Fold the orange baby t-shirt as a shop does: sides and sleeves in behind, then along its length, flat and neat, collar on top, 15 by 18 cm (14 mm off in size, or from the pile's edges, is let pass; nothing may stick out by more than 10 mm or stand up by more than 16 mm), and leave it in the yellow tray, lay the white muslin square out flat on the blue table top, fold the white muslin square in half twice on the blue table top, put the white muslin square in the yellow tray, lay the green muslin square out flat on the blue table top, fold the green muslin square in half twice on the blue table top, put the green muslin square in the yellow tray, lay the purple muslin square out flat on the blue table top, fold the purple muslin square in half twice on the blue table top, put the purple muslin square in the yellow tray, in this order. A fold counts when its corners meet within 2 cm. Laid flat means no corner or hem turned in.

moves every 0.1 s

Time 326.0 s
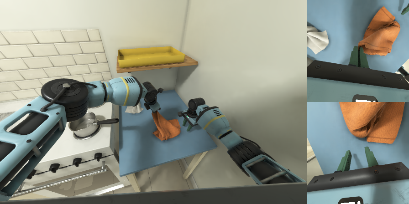C540 R558652360490599496461500592039e588601290 L502620371513595529555517418003e439546308 E497540

L506486492499499500500e501487499
L506486492499499500500e502486499
L507486491498499499500
L508487490
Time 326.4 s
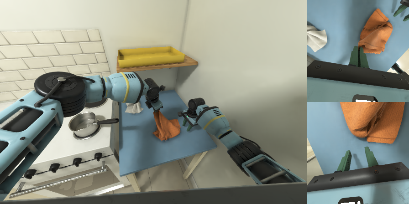C540 R558652361490599496461500592039e588600290 L505614368514595527556515419003e439541307 E497540

L508485490498499499500
L509486489
L509487488498499499500
L509488488498499499500
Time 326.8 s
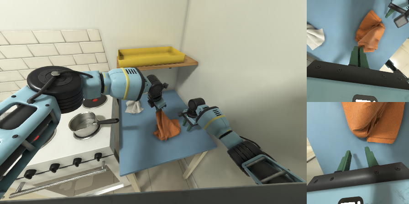C540 R558652361490599496461500592039e588600290 L508609363514596525558513419003e439537307 E497540

L509488488498499499500
L510491486498499499500
L511492485497499499500
L511493484
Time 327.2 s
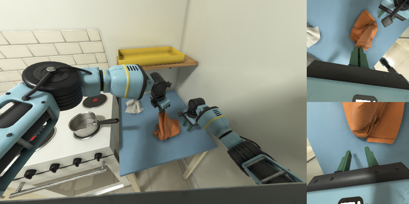C540 R558652361490599496461500592039e588600290 L513605357515596522559509420003e440534306 E497540

L512495483498499499500e505491498
L513496479497498499500
L514496476497498499500
L516497474497498499500
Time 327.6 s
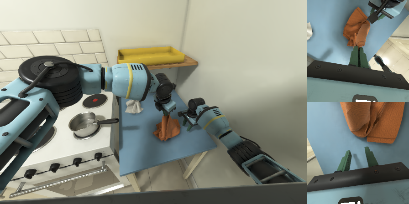C540 R558652361490599496461500592039e588600290 L518603348516597519561506421003e442531306 E497540

L517497473497498499500
L516497473497498499500
L515498474497498499500e508492498
L513498478498498499500
